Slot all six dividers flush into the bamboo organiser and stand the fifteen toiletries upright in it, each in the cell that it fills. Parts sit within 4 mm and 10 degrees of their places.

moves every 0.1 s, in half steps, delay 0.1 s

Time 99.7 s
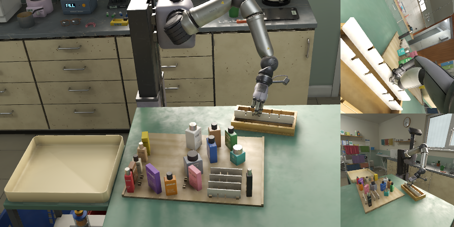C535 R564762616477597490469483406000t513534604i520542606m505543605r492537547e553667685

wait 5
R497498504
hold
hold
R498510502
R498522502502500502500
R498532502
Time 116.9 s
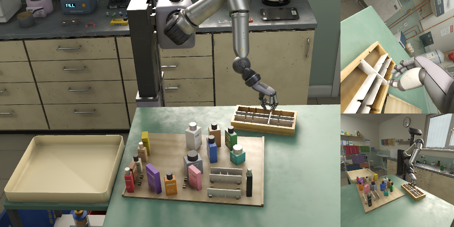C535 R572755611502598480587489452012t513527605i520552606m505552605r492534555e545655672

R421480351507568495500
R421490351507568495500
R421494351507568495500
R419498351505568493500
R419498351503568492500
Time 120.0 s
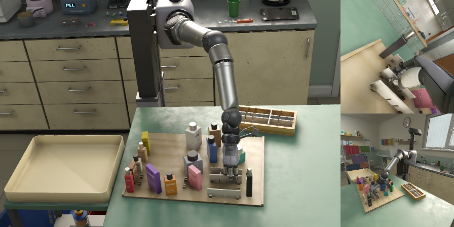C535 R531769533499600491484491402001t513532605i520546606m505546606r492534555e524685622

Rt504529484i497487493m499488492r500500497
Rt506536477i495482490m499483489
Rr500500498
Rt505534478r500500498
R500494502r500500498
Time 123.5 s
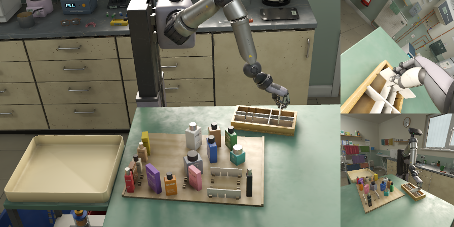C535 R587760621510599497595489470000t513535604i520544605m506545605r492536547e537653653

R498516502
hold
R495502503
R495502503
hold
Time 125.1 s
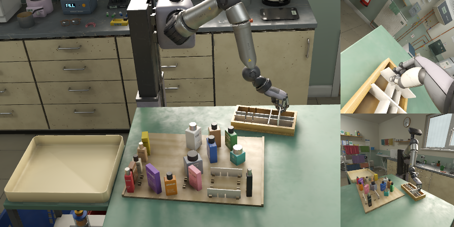C535 R587763621512599497594488469000t513535604i520544605m506545605r492536547e540656653

R500522502500500502500
R500532500501500504500
R500532502501500504500
R498522502
hold
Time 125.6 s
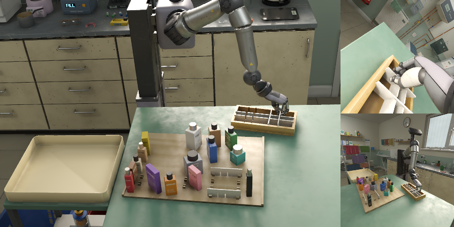C535 R587769621509600498595490469000t513535604i520544605m506545605r492536547e542660653

hold
hold
R500500502t504525486i496485492m498488493
Rt501509497i499495498m499496498
Rt500499500i500501500m499501500
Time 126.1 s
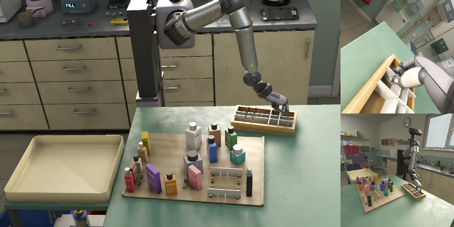C535 R587769621510600497595490469000t513535604i520544605m508545605r492536547e543661653

Rt500498500i501502500m498502500
Rt500497500i500503500m500503500
Rt500497500i500504500m500504500
Rt500495500i500505500m500505500r500499504
Rm500503500
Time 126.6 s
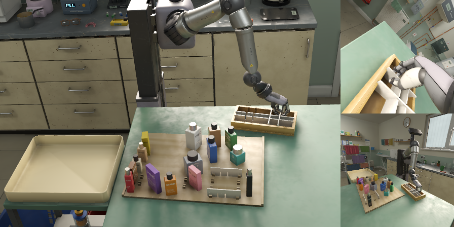C535 R587770621509600498595490469006t513531604i520549605m506549605r492536547e543661653

Rr500499504
Rr500499504
Ri499500500m499500500r500499504
Rr500499503
R498496502
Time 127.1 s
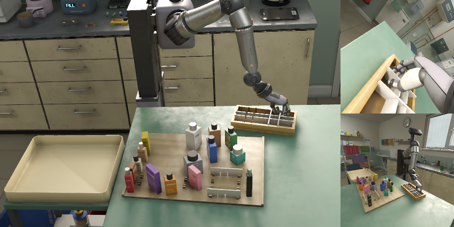C535 R587769621509600498595490469012t513528604i520552605m505552605r492534554e543661653

R498480502r500500501
R498458502
R500424502
R500398502
R500378502
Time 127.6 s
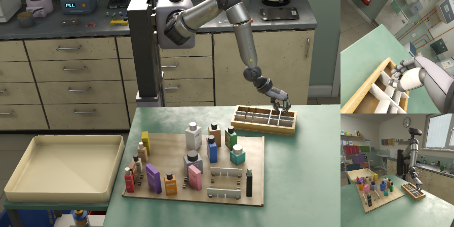C535 R587762621509600497595490469012t513528604i520552605m505552605r492534555e540656654

R498370502
R498372502
R498380502
R500404502
R500428502
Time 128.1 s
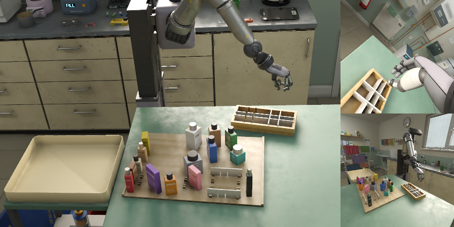C535 R587735621510600497595490469012t513527604i520552605m505552605r492534555e517640650

R500458502
hold
hold
R501498504
hold
hold
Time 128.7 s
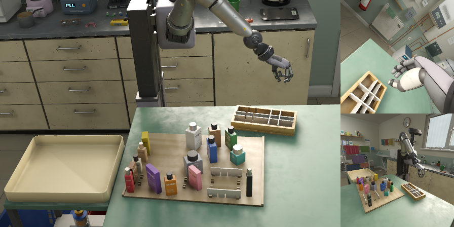C535 R587728621509600497595490469012t513527604i520552605m505552605r492534555e506639645

hold
hold
R500500502
hold
R500500502
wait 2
R498500502
R495506493502504500500
R487518480506512499500
R476532460511524496500
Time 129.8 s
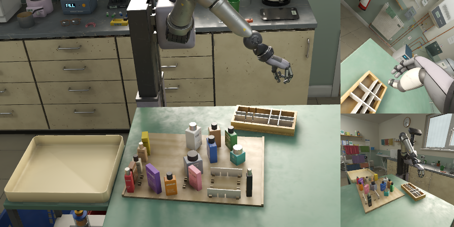C535 R587729620509600498594491468012t513527604i520552605m505552605r492534555e507639646

R460546437513534492500
R443552414514544490500e542510505
R425550389510554485500e550516506
R404538367505562481500e556520507
R401522360503566480500e554524503
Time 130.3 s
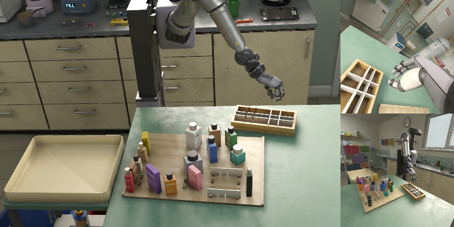C535 R576739603517599504580489441012t513527604i520552605m505552605r492534555e513641645

R408506366507562485500e549528498
R423498378510558487500e544532491
R427496387514556490500e538534488
R428492393513556492500e535534485
R426484397513556492500e533536485
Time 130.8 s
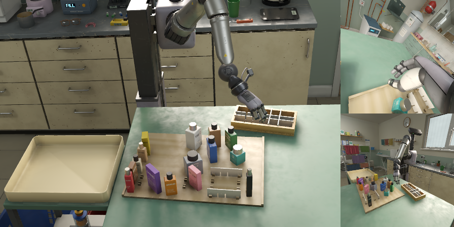C535 R558741576528596501545487412012t513527604i520552605m505552605r492534555e522647644

R425478401511554494500e531536485
R426472407507554493500e527536486
R431468416505550495500e525534486
R435464425501548494500e522532487
R442464434499542496500e518528489
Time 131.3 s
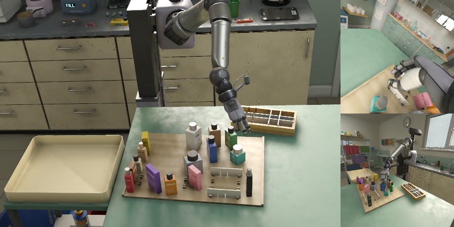C535 R543736555532595496508493401012t513527604i520552605m505552605r492534555e528654641

R450464445499536496500e516526490
R459468455498530498500e511522492
R469472467496524497500e509518493
R478480476496518497500
R488486488
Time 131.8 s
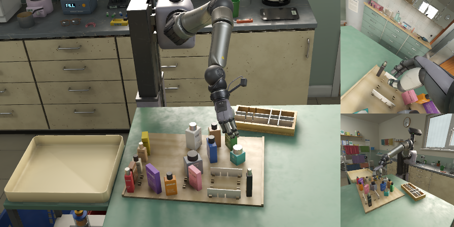C535 R534730544532594487484492402012t513527604i520552605m505552605r492534555e531659639

hold
R498496500500502500500
hold
hold
hold
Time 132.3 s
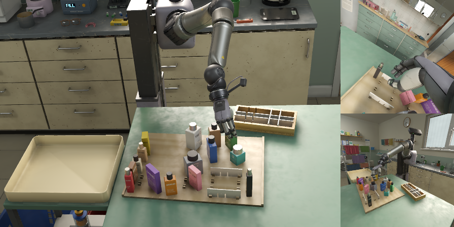C535 R532729542532594486481492402012t513527604i520552605m505552605r492534555e532660639

R499518504t500499500m500501500
R499540504
R499576504
R500600502
R498616502
R498616502e519580471
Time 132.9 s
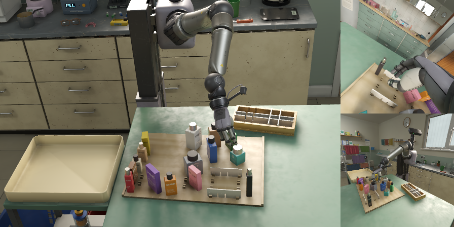C535 R532739542532594486481492402013t513527604i520552605m505552605r492534555e531664636

R498596502
R499570504
R499538504
hold
hold
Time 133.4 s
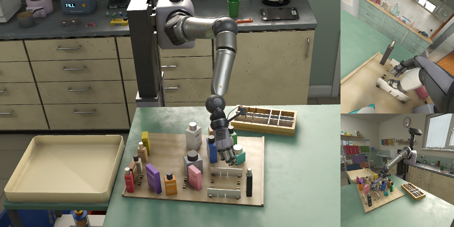C535 R532759542532594486481492402013t513527604i520552605m505553605r492534555e535677631

hold
R500520502
R500542502
R500556502
R500554502
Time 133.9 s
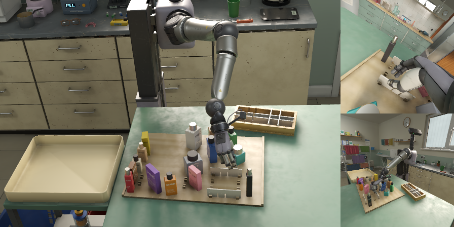C535 R532763542532594486481492402013t513527604i520552605m505553605r492534555e535680630

R500536502
hold
hold
hold
Rt500503500i500496500m500497500
Rt500504500i500495500m500496500
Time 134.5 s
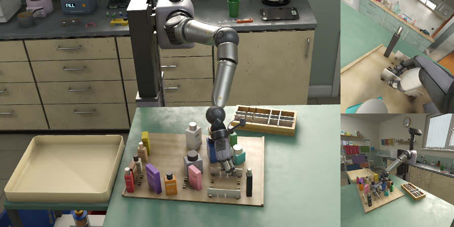C535 R532769542532594486481492402013t513527604i520552605m505553605r492534555e535686629

Rt500504500i500495500m500496500
Rt500504500i500494500m500496500
Rt500504500i500494500m500496500
Rt500504500m500496500
Rt500499500i500498499m500495500
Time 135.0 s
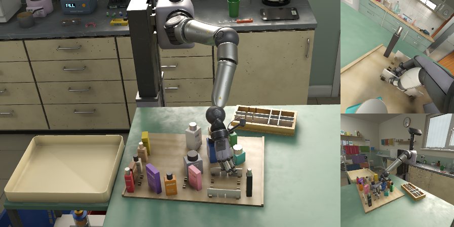C535 R532769542532594486481492402002t513532604i520545606m505547605r492534555e535686629

Rt501507498i499494498m500498499
Rt503522490i497488495m500492495r500500498
Rt505535480i495484492m499487491
Rt506537477i494483491m499486491r500500497
Rt505537477i493482490m498486491
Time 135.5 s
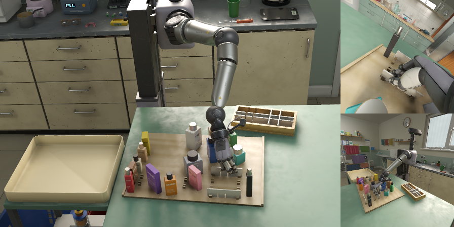C535 R532769542532594486481492402000t513532604i521541605m506543604r492534554e535686629

Ri493481490r500500498
Rr500500498
Rr500500498
hold
R500496502t506536478i493480489r500500498
R500478502
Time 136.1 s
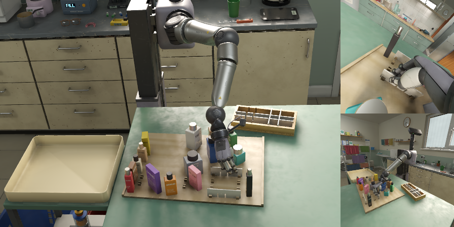C535 R532769542532594486481492402000t513533604i521542606m505543604r492534550e535686629

R501454504
R504420515500494500500r500501498e503440521
R509394532500486500500
R516386563500470500500
R523396593500458500500
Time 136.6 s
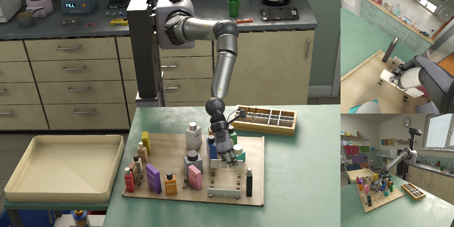C535 R533759544533594487484492402000t513533604i520542606m505543604r492535547e536678632

R529420620500444500500r500501500
R535444635500436500500
R539466644500432500500e518454564
R541482648500430500500e517466559
R542492651500428500500e515472555
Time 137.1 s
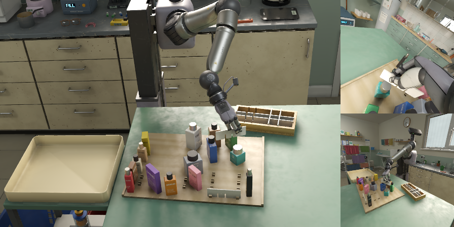C535 R539742568535594500522491403000t513533604i520542606m505543604r492536547e539661647

R542498651500428500500e510476550
R542502651502428500500e510478550
R542508651502428500500e512484551
R542516651502428500500e515492547
R543526649502430500500e517500545
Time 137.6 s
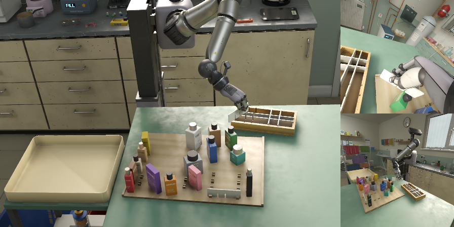C535 R548742600530594517567491426000t513533604i520542606m505543604r492536547e542656659

R538548638502434500500e523516530
R533566621502442500500e528532517
R525574585500460498500
R514570551500476498500
R504548523
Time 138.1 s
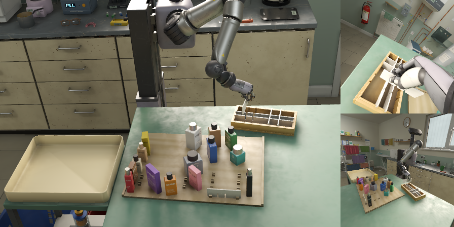C535 R555752628520594529592492463000t513533604i520542606m505543604r492536547e547660665

hold
hold
hold
hold
R500498502
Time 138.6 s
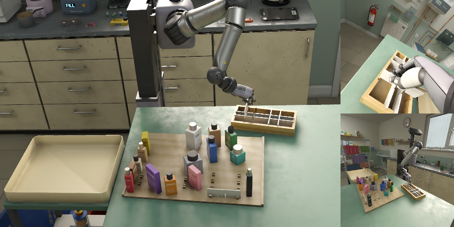C535 R556758630519594530594491467000t513533604i520542606m505543604r492536547e549663663

R500502502502502502500
R500506502505504507500
R500510502507506509500
R500514500
R500516500
R500516500
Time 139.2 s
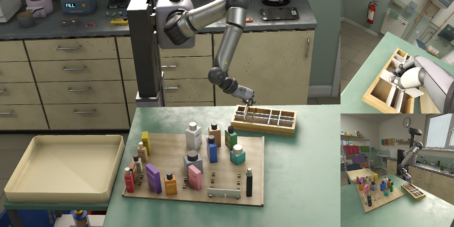C535 R556760630516593532593496464000t513533604i520542606m505543604r492536547e549664663

R500514502
R500508502
R502504502
hold
R504504501
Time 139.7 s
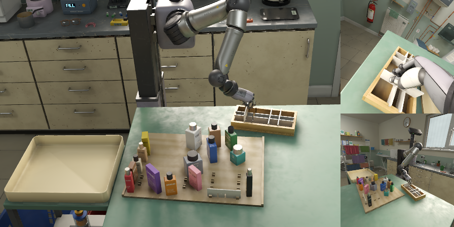C535 R556762630516593532593496464000t513534604i520542606m505543604r492536547e550666662

hold
R504504501
hold
hold
R498506502
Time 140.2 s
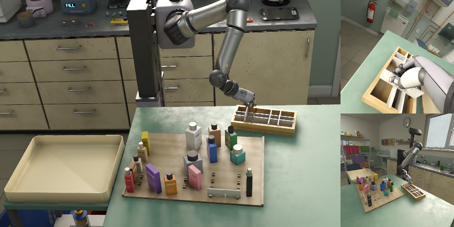C535 R557762630516593532593496464000t513534604i520543606m505543604r492536547e550666662

R497506504
hold
hold
hold
R495500503493500495500
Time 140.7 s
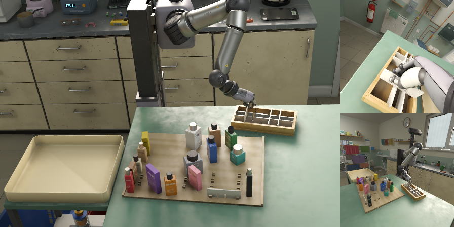C535 R556762630516593532593496464000t513534604i520543606m505544604r492536547e550666661

R493496505485500490500
R493496507484500489500
R495500505487500492500
R497500504493500495500
R502502502
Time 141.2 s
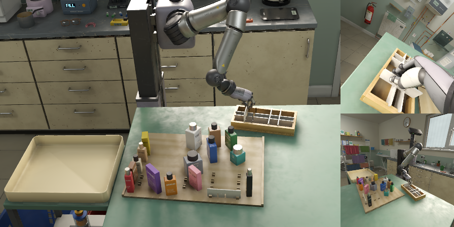C535 R556762630522595524593488465000t513534604i520543606m505544604r492536547e550666662

hold
R504502501
R506502501
R506502501
hold
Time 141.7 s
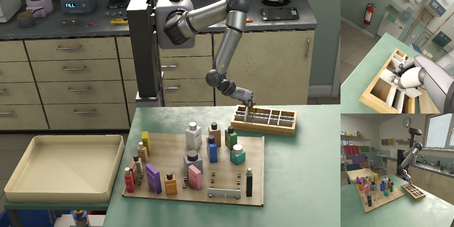C535 R556762630523594524593487465000t513534604i520543606m505544605r492536547e550666661

hold
R501502504
R499504506
hold
hold
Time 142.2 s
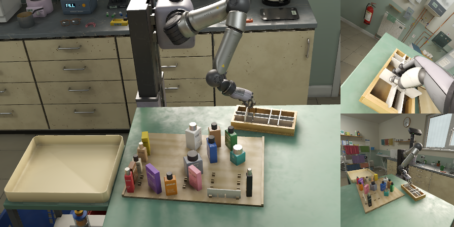C535 R556762630523594524593487465000t513534604i520543606m505544605r492536547e550666661

hold
R496502501498498498500
R494500501497496495500
R494502499497498495500
R498502500496502497500
R502502500498506500500
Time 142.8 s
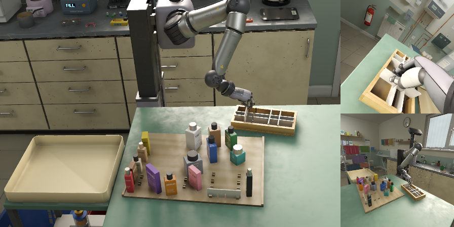C535 R556762630524594523593484466000t513535604i520543606m505544605r492536547e550667660

R504500501498508500500
R504500501498508500500
R504500501
R502502500498502502500
R500502502498496502500
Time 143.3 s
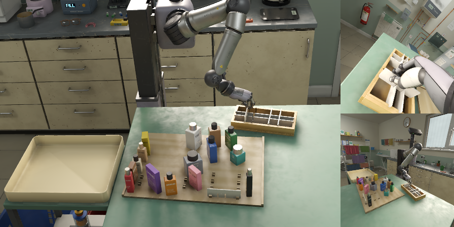C535 R556763630526594521591483462000t513535604i520543606m505544605r492536547e550667660

R498502502498494502500
R497500504498492500500
R497502504498496500500
R500502502498500500500
hold
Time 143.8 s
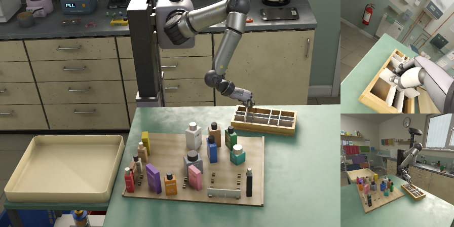C535 R556763630525595521592483465000t513535604i520543606m505544605r492536547e550667660

hold
hold
R497500504492498501500
R495498503484498499500
hold
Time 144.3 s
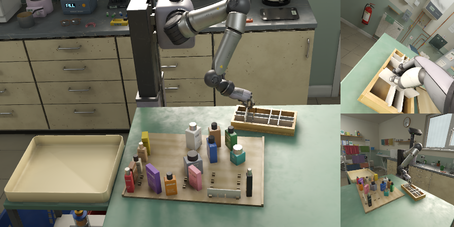C535 R556763630525595519592482465000t513535604i520543606m506544605r492536547e550667660

R500500502490502498500
R502502500494506499500
R504502501496508501500
R504502499498508502500
hold
